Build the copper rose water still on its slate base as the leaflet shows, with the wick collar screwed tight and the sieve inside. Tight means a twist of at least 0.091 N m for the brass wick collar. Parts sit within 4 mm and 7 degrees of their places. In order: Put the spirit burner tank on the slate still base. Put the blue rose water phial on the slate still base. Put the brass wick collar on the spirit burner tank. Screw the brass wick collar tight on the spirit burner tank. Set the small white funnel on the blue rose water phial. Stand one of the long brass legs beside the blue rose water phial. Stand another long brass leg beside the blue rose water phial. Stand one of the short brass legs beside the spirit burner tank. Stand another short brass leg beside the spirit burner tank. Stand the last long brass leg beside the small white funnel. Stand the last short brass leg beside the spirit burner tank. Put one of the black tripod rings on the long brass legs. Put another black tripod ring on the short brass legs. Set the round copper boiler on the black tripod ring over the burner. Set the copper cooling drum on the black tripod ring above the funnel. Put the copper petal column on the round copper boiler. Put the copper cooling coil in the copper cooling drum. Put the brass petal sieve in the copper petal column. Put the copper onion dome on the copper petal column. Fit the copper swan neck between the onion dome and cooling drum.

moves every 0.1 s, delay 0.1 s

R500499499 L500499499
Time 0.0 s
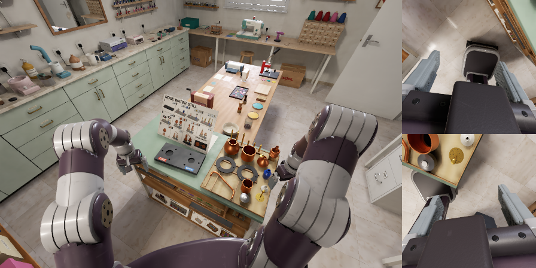C545 R593673343500600500598500519094e572558309 L423676362500600501598500518094e436571313 E490545

B503501503
B512503510
R498499500 B524506519
L497502502 B535509527
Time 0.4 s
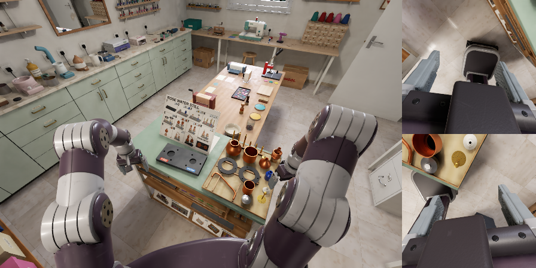C544 R592673344500600501598500519094e571558310 L423676363500600501598500518094e436572315 E490545

B544512535
L497502503 B551515541
B555516545
B557516546
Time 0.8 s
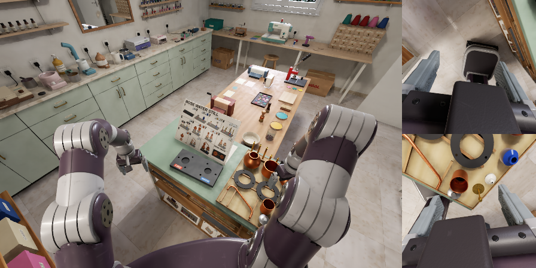C545 R592673343500600500598500519094e573558305 L423676362500600501598500518094e438572311 E490545

B556516546
B552515543
B547513539
B540511532
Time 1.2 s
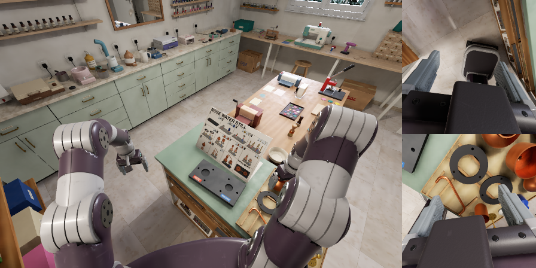C545 R593673343500600500598500519094e574558304 L423677361500600501598500518094e438571310 E490545

B529508523
B517504514
B507501506
hold
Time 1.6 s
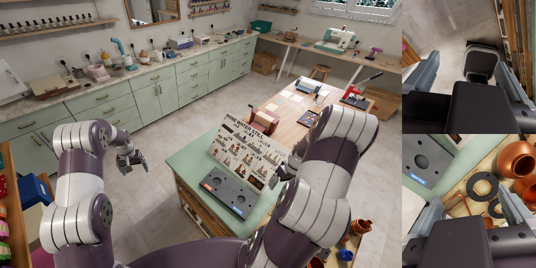C545 R593673342501600500598499519094e573558306 L424677361500600500598500518094e437571310 E490545

hold
hold
hold
hold
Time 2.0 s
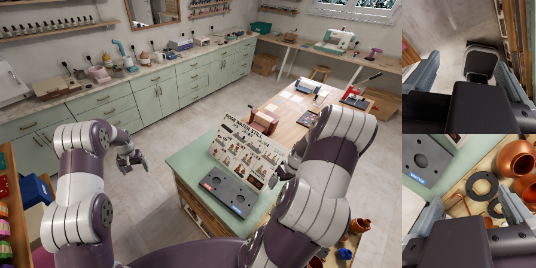C545 R592673343500600500598500519094e571558309 L423676362500600501598500518094e435571313 E490545

hold
hold
hold
hold
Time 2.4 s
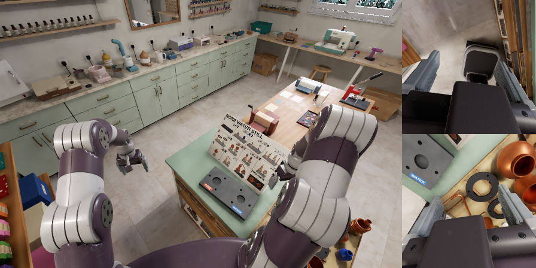C545 R593673343500600500598500519094e571558309 L423676362500600501598500518094e436571313 E490545

E496501
E477508
E447518
E413529
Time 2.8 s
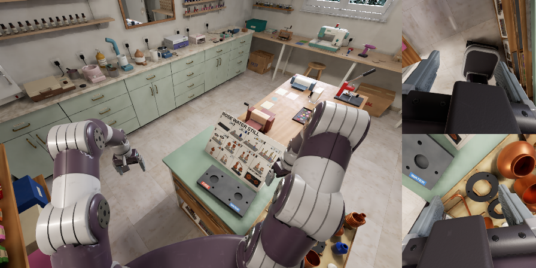C546 R587673347500600500597500524094e568558312 L417676358500600501597500523094e432571310 E487546

E387537
E377541
E383539
E406532
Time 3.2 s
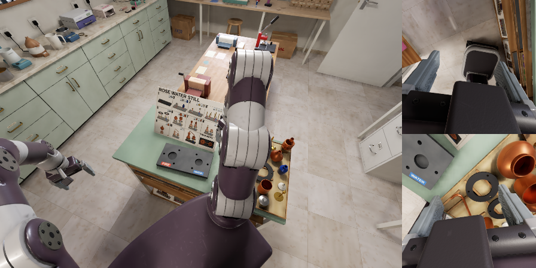C554 R525670374500600500576500565094e523555334 L368673307500600501577500564094e403568271 E460555

E440520
hold
hold
hold
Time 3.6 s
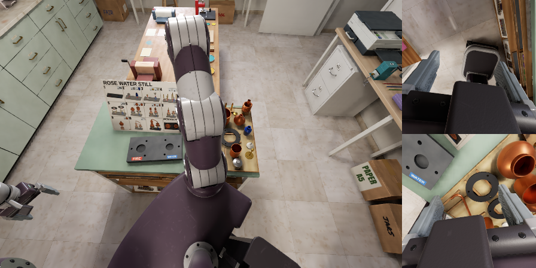C560 R487668376500600500557500582094e496553337 L353671270499600500557500582094e396566244 E445560

hold
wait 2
R511504491500503500474
R522509483500507500500
R532512476500510500500
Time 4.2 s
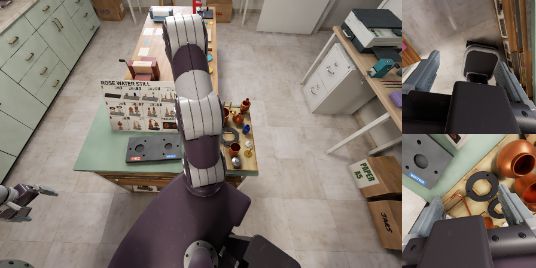C560 R487669374500600500557500582092e496553336 L353671269499600500556500583094e397566243 E445560

R539516470500513500500
R542517468500516500500
R542517468500517500500
R541517469500518499500
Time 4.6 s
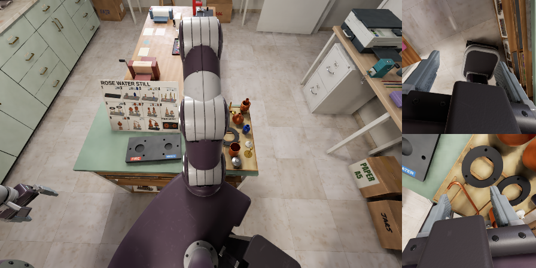C560 R503676363499600500572500570068e505554336 L353671269500600500556500583094e396566243 E445560

R540517469500519499500
R538516471500519499500
R536515473500519499500e529512494 Le500499500
R533514474500519499500e528513490 Le500499500
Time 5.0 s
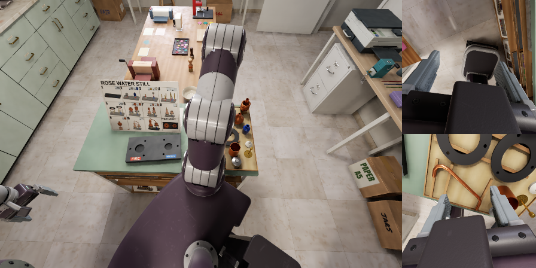C560 R520683351500600501588500547068e518557336 L353671269500600500556500583094e396567243 E445560

R533514474500519500500e531513491
R532513476500519500500
R531513478500519500500
R530514478500519500500
